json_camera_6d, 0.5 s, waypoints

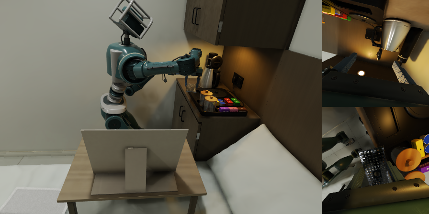R 203 -146 1314, -7 89 45, 99 12 -8, 63. L 173 -278 1524, 100 7 5, -1 -46 89, 104. Base. Camera 1494, 7 -89 -45
{"right": {"position": [0.203, -0.146, 1.314], "rotation": [0.123, -0.437, 0.891, 0.990, 0.117, -0.080], "gripper": 0.063}, "left": {"position": [0.173, -0.278, 1.524], "rotation": [-0.079, 0.888, 0.453, -0.011, -0.455, 0.890], "gripper": 0.104}, "base": [0.000, 0.000, 0.000]}

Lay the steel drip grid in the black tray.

{"right": {"position": [0.203, -0.146, 1.314], "rotation": [0.124, -0.444, 0.887, 0.990, 0.116, -0.080], "gripper": 0.059}, "left": {"position": [0.174, -0.278, 1.524], "rotation": [-0.079, 0.888, 0.453, -0.013, -0.455, 0.890], "gripper": 0.104}, "base": [0.002, 0.001, 0.198]}
